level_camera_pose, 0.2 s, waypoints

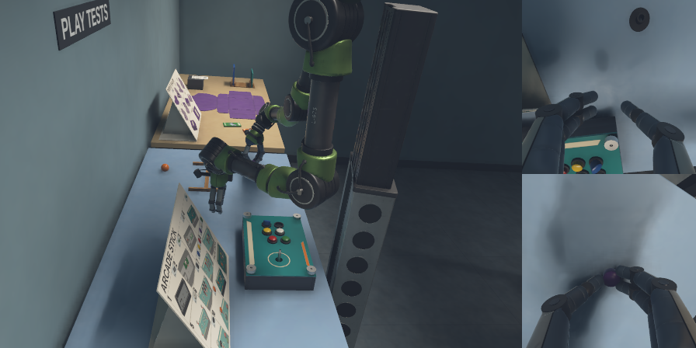R 30 801 1676, 0 100 0, 81 0 58, 15, tips 0 -15 145, 12 18 146, -12 16 146. L -82 723 1145, 0 100 0, 17 0 99, 32, tips 0 25 146, 12 -24 147, -12 -24 146. Base. Camera 820, 4 46 89, 100 -8 0
R507700669500600500581500558015t500500500i500500500m500500500 L480681536500600500517500599032t500500500i500500500m500500500 B500500500

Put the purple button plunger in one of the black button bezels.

R507700669500600500581500558000t500509497i500493498m500492497 L465685544500600500517500599033i500499500
